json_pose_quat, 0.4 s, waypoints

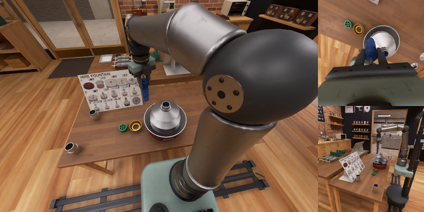R 431 142 374, 0 0 -100, 51 -86 0, 34. Base. Camera 7 138 710, 63 -10 -77, -16 -99 0
{"arm": {"position": [0.431, 0.142, 0.374], "rotation": [0.001, -0.965, -0.262, -0.002], "gripper": 0.034}, "base": [0.000, 0.000, 0.000]}

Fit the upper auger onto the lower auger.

{"arm": {"position": [0.393, 0.040, 0.388], "rotation": [-0.001, -0.960, -0.281, 0.003], "gripper": 0.000}}
